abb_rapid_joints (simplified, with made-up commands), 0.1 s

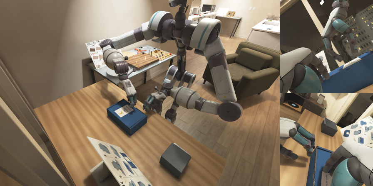R joints 80 45 -75 120 66 -56 0, 561 -3 118, 1 0 -100, 32 95 0, 39, tips 21 28 153, 30 87 155, 6 88 154. L joints 55 45 -99 131 -58 -97 101, 484 88 66, 76 2 -65, -65 -9 -76, 40, tips 22 -28 153, 30 -88 154, 6 -88 154. Torso joints 486. Base. Camera 1031 522 751, -57 -54 -62, -70 71 4
T_ROB_R: MoveAbsJ [80.2,45.3,-75.3,120.1,66.1,-56.2,0.1], v10, fine, tool0;
T_ROB_R: g_MoveTo 38.9;
T_ROB_R: Set_thumb [21.5,28.1,153.1];
T_ROB_R: Set_index [29.6,87.0,154.6];
T_ROB_R: Set_middle [6.1,87.9,154.1];
T_ROB_L: MoveAbsJ [55.5,45.5,-99.1,131.3,-58.4,-97.3,100.8], v10, fine, tool0;
T_ROB_L: g_MoveTo 39.6;
T_ROB_L: Set_thumb [21.7,-28.3,153.5];
T_ROB_L: Set_index [29.6,-88.3,154.1];
T_ROB_L: Set_middle [5.9,-88.4,154.3];
Set_torso [486.5];
Set_base [0.0,0.0,0.0];

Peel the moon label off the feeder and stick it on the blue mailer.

T_ROB_R: MoveAbsJ [82.4,48.5,-73.5,122.1,70.7,-57.6,-1.4], v300, fine, tool0;
T_ROB_R: g_MoveTo 40.0;
T_ROB_R: Set_thumb [21.7,27.0,153.1];
T_ROB_R: Set_index [29.6,88.0,154.6];
T_ROB_R: Set_middle [6.2,88.7,154.0];
T_ROB_L: MoveAbsJ [56.6,52.7,-99.5,134.5,-58.2,-94.8,103.8], v300, fine, tool0;
T_ROB_L: g_MoveTo 39.9;
T_ROB_L: Set_thumb [21.8,-27.9,153.5];
T_ROB_L: Set_index [29.6,-88.5,154.0];
T_ROB_L: Set_middle [5.9,-89.0,154.3];
Set_base [-0.1,0.0,0.0];
